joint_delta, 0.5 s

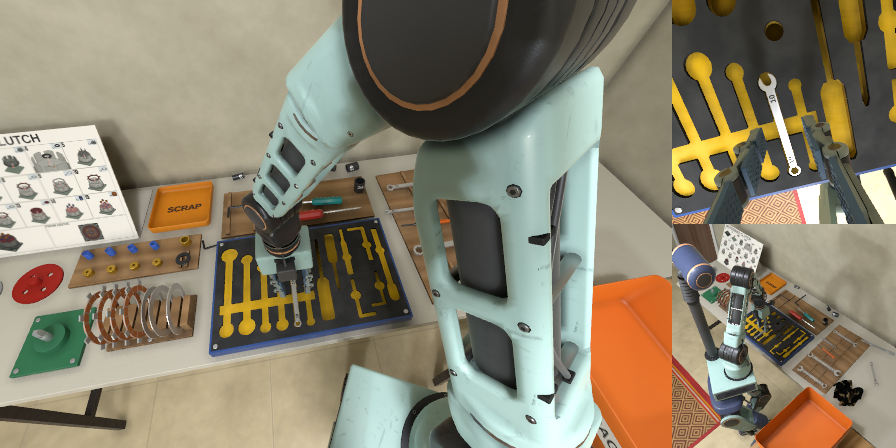R joints -47 26 12 124 -11 31 40, 238 331 72, 0 0 -100, 46 -89 0, 43. Torso joints 352. Base. Camera -9 157 680, 58 18 -80, 30 -96 0

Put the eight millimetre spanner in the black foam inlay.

R594487441465561538533501 B500500500
